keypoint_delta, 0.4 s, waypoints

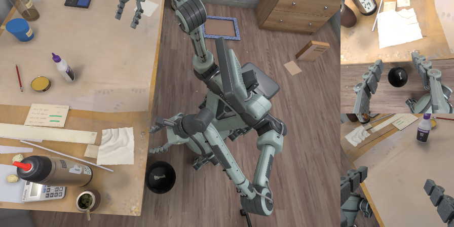R -158 570 677, -40 67 -62, -64 28 71, 116. L -10 656 167, -57 82 -5, -9 0 100, 64. Camera 1682, 8 92 39, 100 -8 0

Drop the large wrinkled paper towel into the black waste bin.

R500500500500500500499500500 L427491513495498498497498498
